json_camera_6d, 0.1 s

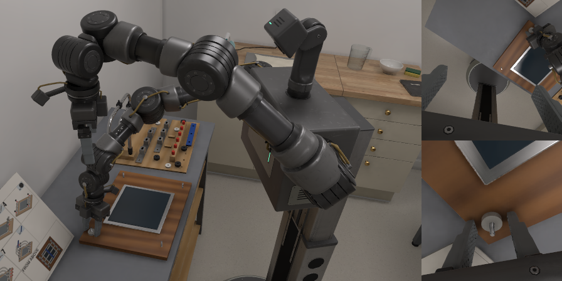R -411 308 1280, -17 89 41, 87 33 -35, 42. L -275 5 850, -7 81 58, -21 -58 79, 110. Base. Camera 1054, 7 -81 -58
{"right": {"position": [-0.411, 0.308, 1.280], "rotation": [0.454, -0.301, 0.839, 0.874, 0.332, -0.355], "gripper": 0.042}, "left": {"position": [-0.275, 0.005, 0.850], "rotation": [-0.976, 0.065, -0.209, -0.207, -0.581, 0.787], "gripper": 0.110}, "base": [0.000, 0.000, 0.000]}

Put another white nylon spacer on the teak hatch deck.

{"right": {"position": [-0.411, 0.301, 1.275], "rotation": [0.454, -0.301, 0.838, 0.874, 0.332, -0.355], "gripper": 0.042}, "left": {"position": [-0.275, 0.005, 0.849], "rotation": [-0.976, 0.065, -0.209, -0.207, -0.581, 0.787], "gripper": 0.110}, "base": [0.000, 0.000, 0.000]}
